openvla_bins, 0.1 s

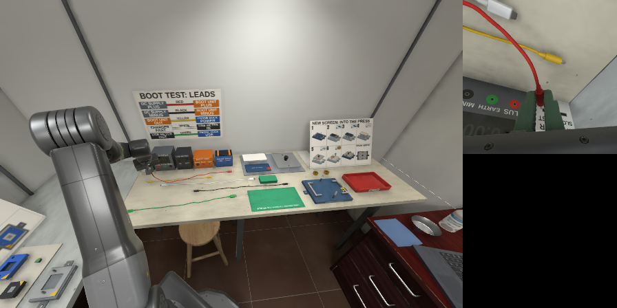R -461 93 878, -23 53 81, -83 33 -45, 10. Base. Camera 666, 0 -80 -60

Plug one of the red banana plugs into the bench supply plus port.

131 129 130 129 139 136 0 128 128 128
